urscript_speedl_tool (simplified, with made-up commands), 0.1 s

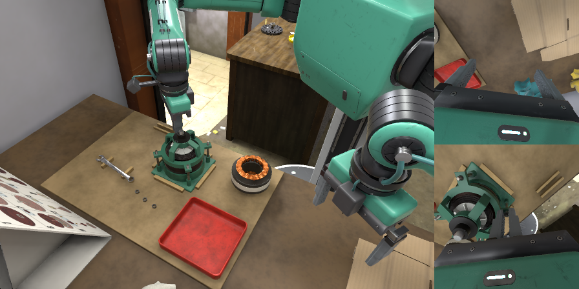R -94 529 610, 0 100 0, -38 0 93, 9. L 216 431 262, 0 100 0, 46 0 -89, 110. Base. Camera 1446, 1 69 72, 100 -2 0

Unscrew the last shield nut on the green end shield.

right: speedl(in_tool([-0.001, 0.005, -0.001, 0.02, 0.00, -2.17]), a=5)
right: rq_move(237)
left: speedl(in_tool([0.000, 0.000, 0.000, 0.00, 0.00, 0.00]), a=5)
left: rq_move(0)
set_base([0.000, 0.000, 0.00])
